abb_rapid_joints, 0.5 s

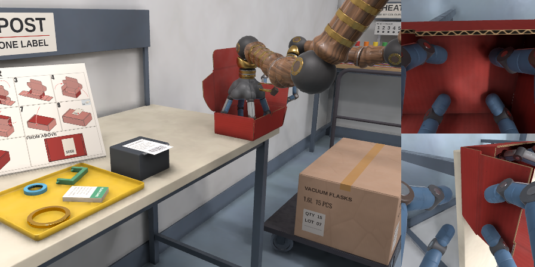R joints 58 30 -56 78 72 -97 -44, 647 -266 943, -1 74 -67, 70 49 52, 64, tips 0 -42 179, 42 0 179, 0 42 179, -42 0 179. L joints 5 27 -45 80 19 -99 -6, 645 -24 871, 1 -1 -100, -70 71 -1, 81, tips 0 50 179, 51 1 179, 0 -51 179, -50 1 179. Torso joints 533. Base. Camera -37 1197 1264, 56 -78 -29, -81 -59 0
T_ROB_R: MoveAbsJ [58.2,29.6,-55.6,78.4,72.1,-97.3,-44.1], vmax, fine, tool0;
T_ROB_R: g_MoveTo 63.6;
T_ROB_R: Set_thumb [0.0,-41.6,178.6];
T_ROB_R: Set_index [41.8,0.4,178.7];
T_ROB_R: Set_middle [-0.3,41.6,178.8];
T_ROB_R: Set_ring [-41.6,0.0,179.0];
T_ROB_L: MoveAbsJ [5.4,27.4,-45.0,79.8,19.4,-98.7,-6.1], vmax, fine, tool0;
T_ROB_L: g_MoveTo 80.9;
T_ROB_L: Set_thumb [0.0,49.8,178.8];
T_ROB_L: Set_index [50.7,1.4,179.1];
T_ROB_L: Set_middle [0.0,-50.7,179.4];
T_ROB_L: Set_ring [-50.1,0.9,178.9];
Set_torso [532.6];
Set_base [0.0,0.0,0.0];

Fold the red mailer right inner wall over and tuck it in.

T_ROB_R: MoveAbsJ [56.1,27.6,-57.6,87.4,66.1,-97.0,-35.0], vmax, fine, tool0;
T_ROB_R: g_MoveTo 64.2;
T_ROB_R: Set_index [42.2,0.4,178.5];
T_ROB_R: Set_middle [-0.2,42.3,178.6];
T_ROB_R: Set_ring [-41.4,0.0,179.2];
T_ROB_L: MoveAbsJ [5.2,27.2,-45.2,78.7,19.2,-97.8,-6.2], vmax, fine, tool0;
T_ROB_L: g_MoveTo 79.9;
T_ROB_L: Set_thumb [0.0,50.0,179.4];
T_ROB_L: Set_index [50.8,-3.1,179.9];
T_ROB_L: Set_middle [0.3,-49.4,178.7];
T_ROB_L: Set_ring [-54.1,-3.2,179.9];
